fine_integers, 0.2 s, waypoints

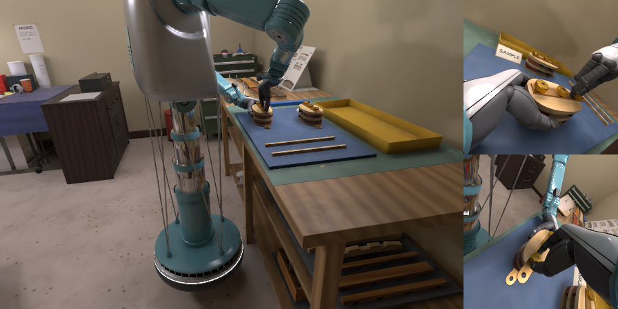R 323 -134 952, 0 -1 -100, 8 100 -1, 9, tips 14 30 124, 15 65 125, 7 44 63. L 340 -61 901, -25 -92 -31, -97 24 6, 70, tips 16 -4 125, 22 -91 125, 5 -88 125. Base. Camera -218 -1164 1266, 32 85 -41, 93 -37 -5
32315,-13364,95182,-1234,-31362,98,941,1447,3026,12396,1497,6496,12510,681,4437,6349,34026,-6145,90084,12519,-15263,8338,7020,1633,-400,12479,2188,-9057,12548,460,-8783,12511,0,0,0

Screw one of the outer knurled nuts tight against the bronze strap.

32033,-13347,95072,-6532,-30718,51,0,1598,3890,12146,1674,5470,12238,676,4439,6340,34009,-6128,89982,12562,-15212,8233,5529,1968,-2657,12374,2157,-7348,12540,207,-8470,12488,-2,4,-1
